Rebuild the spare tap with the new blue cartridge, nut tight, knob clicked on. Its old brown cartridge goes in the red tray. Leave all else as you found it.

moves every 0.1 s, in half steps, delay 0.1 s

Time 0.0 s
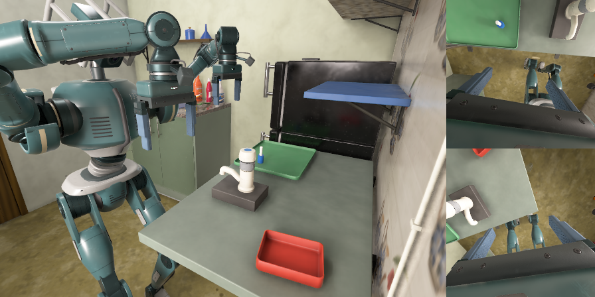C521 R468540377500600500437501422110e397497354 L501536470500600500437500422110e480495541

hold
R500494500 L500494500
R500480500e500482500 L500480500e500482500
R500464500e500464500 L500462500e500464500
R500452500e500454500 L500452500e500454500
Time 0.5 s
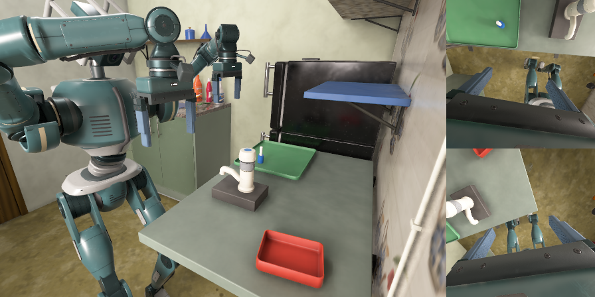C521 R468536377500600500437501422110e397494354 L501532470500600500437500422110e479491541

R500452500e501454503 L500452500e498454499
R500456500e500458500 L500458500e500458500
R500470500e499462497 L500470500e502464501
hold
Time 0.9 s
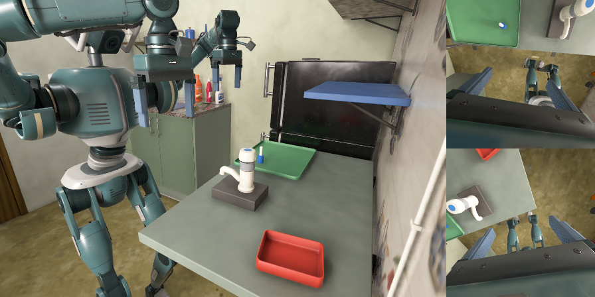C521 R468527377500600500437501422110e397485354 L501523470500600500437500422110e479482541

hold
hold
hold
hold
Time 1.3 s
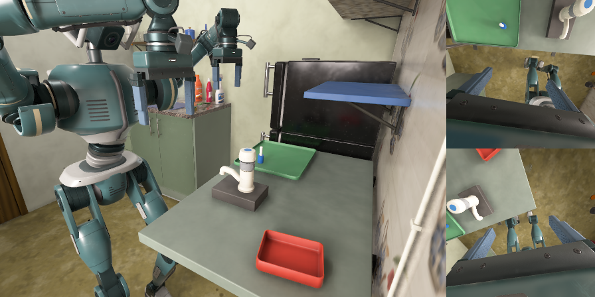C521 R468527377500600501437501422110e397484354 L501523470500600500437500422110e480481541

B502500500
B512501500
B527503500
B542504499
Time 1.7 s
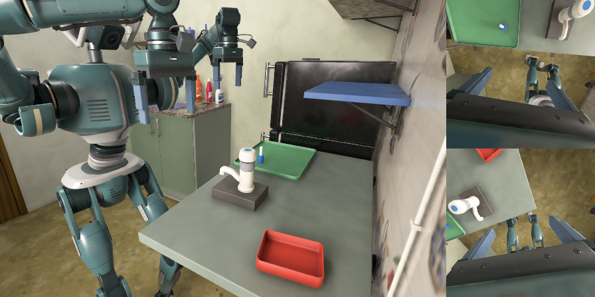C521 R471526375501600500437501422110e401484352 L504523468500600500437500422110e484481538

B550505499
B551505499
B542504500
R498498503 B527502500
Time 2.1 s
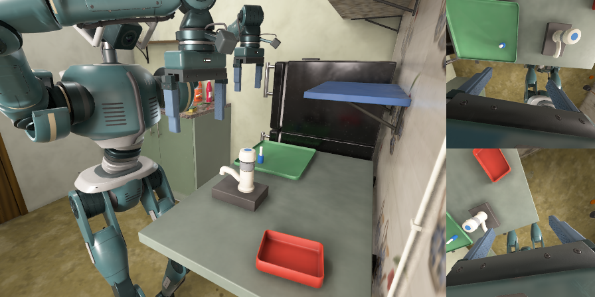C521 R489527362500600501437501422110e418484340 L523523455499600500437500422110e501481527

B510501500
hold
hold
hold
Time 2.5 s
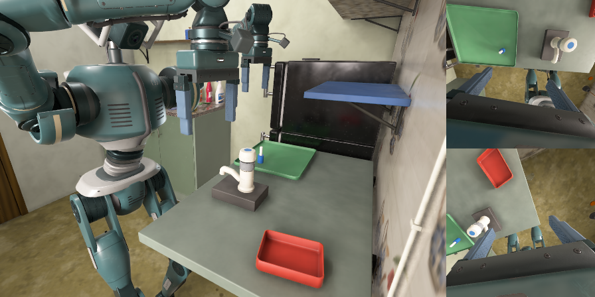C521 R491527362500600500437501422110e420484339 L524523454500600500437500422110e503481525

hold
hold
hold
R500512514499494494460 L500500500500500500460
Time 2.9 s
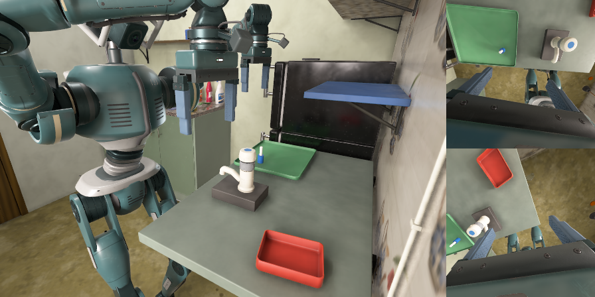C521 R491527362500600500437501422110e420484339 L524523454500600500437500422110e503481525

R503526531498486489460
R504540548495480482460 L500500500
R504548558494476477460
R504554563495474475460
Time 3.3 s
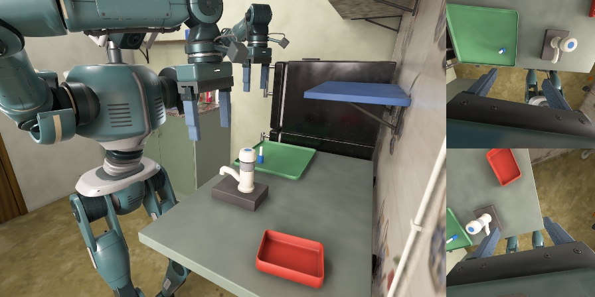C521 R492534370512599498448505415080e418486337 L524523454500600500437500422082e503481525

R505554564495472475460
R504554565495472475460
R504554565495472475460e506506499
R505554564495472475460e512506503
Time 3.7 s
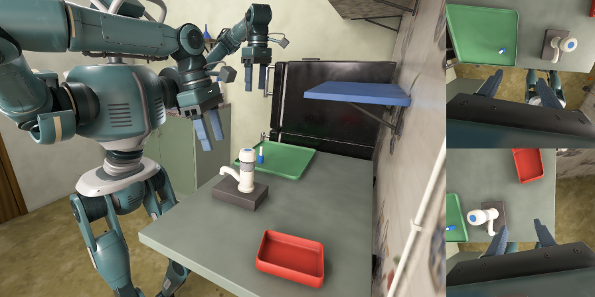C521 R492546384530595498467509406044e419488336 L524523454500600500437500422070e503481525

R509556562495472475460e520508506
R512560558495474475465
R514562555495474475500
R517564550495472475500
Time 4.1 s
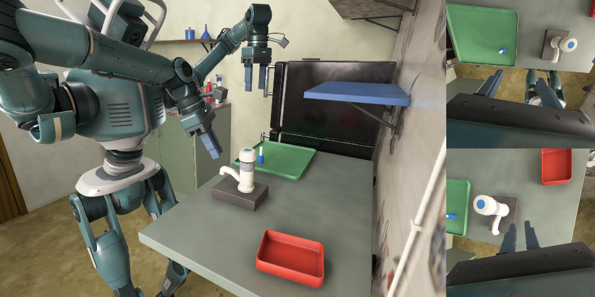C521 R495559396547588502488509401008e424490337 L524523454500600500437500422070e503481525

R522568543495472475500
R525570538495472475500
R528570533493472474500
R533570527493474474500
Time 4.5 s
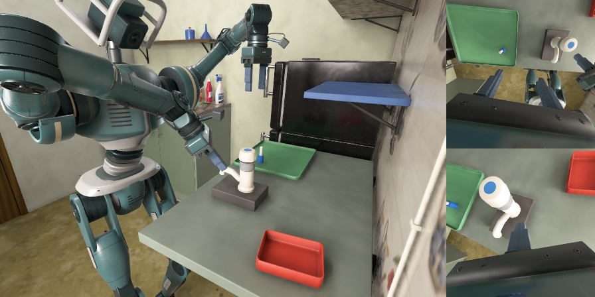C521 R500573404561579510509505401000e433501338 L524523454500600500437500422070e503481525

R533568519494474477500
R528558512497482483500
R519542508497490491500
R511522505
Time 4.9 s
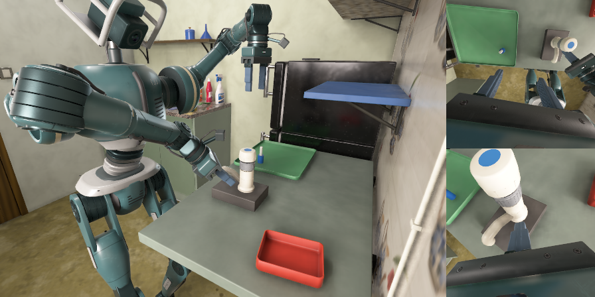C521 R505585408568571516523501403000e437514338 L524523454500600500437500422070e503481525

R504508501499498497500
hold
R499498497500500500500
hold
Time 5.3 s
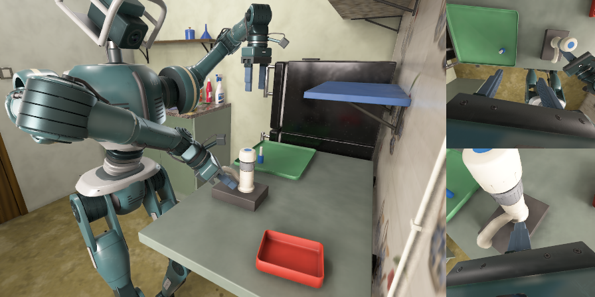C521 R506586408569571517524500403000e438515338 L524523454500600500437500422070e503481525

hold
R500500500
hold
L502500504498498499500
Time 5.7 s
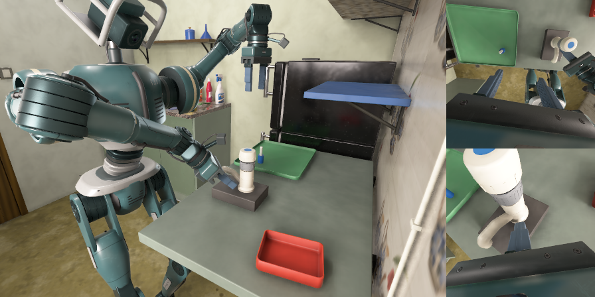C521 R506586408569571517524500403000e438515338 L524523454500600500437500422070e503481525

L506500509497496501500
L508500513494494501500e494510516
L511500517493492500500e489512519
L511502519491490499500e491518525
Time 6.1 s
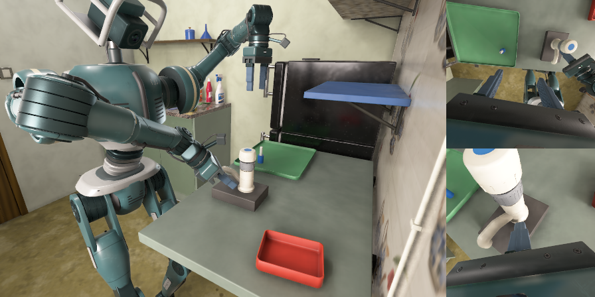C521 R506586408569571517524500403000e438515338 L526523457500600496440497420070e502483529

L513504521490488501500e491524528
L516504523489488502500e493528529
L518506524486488503500e492532530
L516510523485488504500e492538533
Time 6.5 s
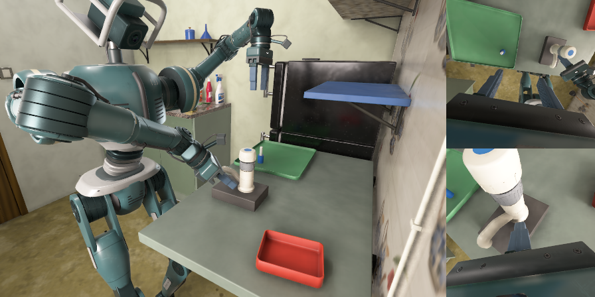C521 R506586408569571517524500403000e438515338 L529524461499599488448489415070e500489535

L514514522485486504500e493542532
L514516519482488505500e496550531
L514518514482490505500e500556529
L514522507481492507500e504556522
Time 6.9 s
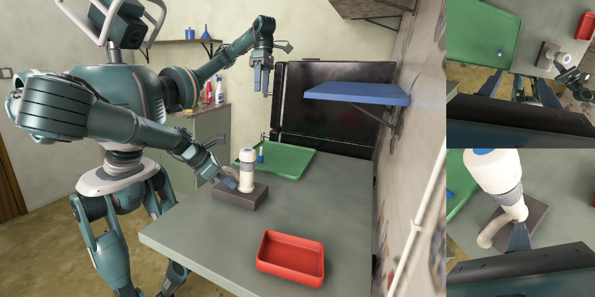C521 R506586408569571517524500403000e437515338 L532527465497597475456477413070e499500541

L513526499481492507500e508560517
L509526489480494508500e512560511
L506526480482498509500e521562502
L504526472483502511500e526558493
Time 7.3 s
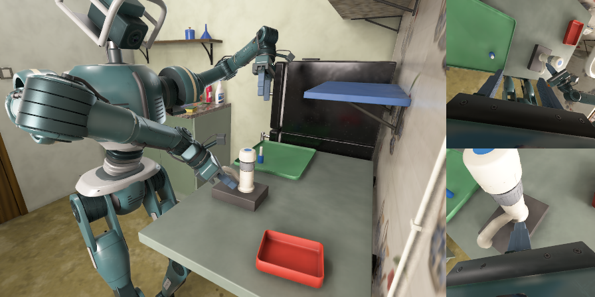C521 R506586408569571517524500403000e438515338 L534533464493592461461462416070e502513543

L502528461483504511500e533560486
L497528450486506510500e541556475
L492524440489508512500e547554462
Re499500502 L485524432494512513500e551542452
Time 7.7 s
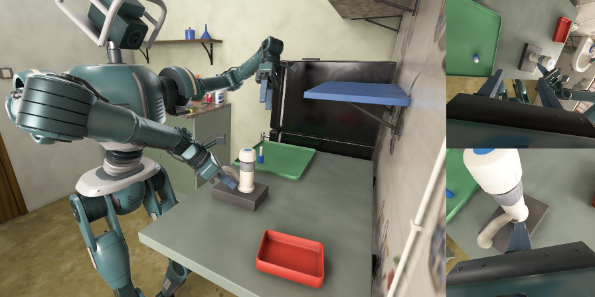C521 R506586408569571517524500403000e438515338 L533538453484587453461450422070e510525538

L481522425497514512500e554532445
L475516418501516510500e556520434
L469516417506516509500e554508430
L466512422509516504500e549492427
